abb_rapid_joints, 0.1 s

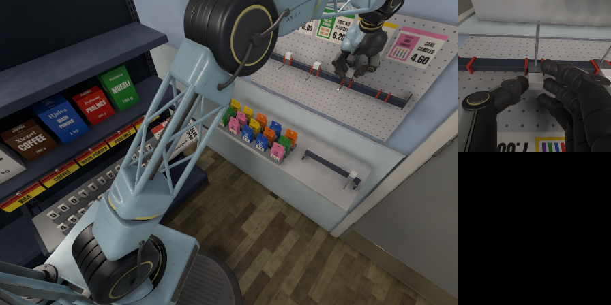R joints 25 41 -11 58 14 63 -105, 855 -441 406, 33 -9 -94, 37 93 4, 20, tips 0 -21 176, 30 17 178, 0 23 179, -30 16 178. Torso joints 544. Base. Camera 43 -285 835, 57 24 -78, 35 -94 -4
MoveAbsJ [24.9,40.6,-11.2,58.5,14.4,62.6,-104.5], vmax, fine, tool0;
g_MoveTo 20.3;
Set_thumb [0.0,-20.6,176.0];
Set_index [30.3,17.3,177.5];
Set_middle [0.0,23.0,178.8];
Set_ring [-30.3,16.3,177.5];
Set_torso [543.7];
Set_base [0.0,0.0,0.0];

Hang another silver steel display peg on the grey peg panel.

MoveAbsJ [24.9,40.7,-11.0,59.9,14.4,61.1,-104.7], vmax, fine, tool0;
g_MoveTo 5.2;
Set_thumb [0.0,-18.6,175.4];
Set_index [30.3,17.1,177.6];
Set_middle [0.0,18.7,177.6];
Set_ring [-30.3,16.1,177.6];
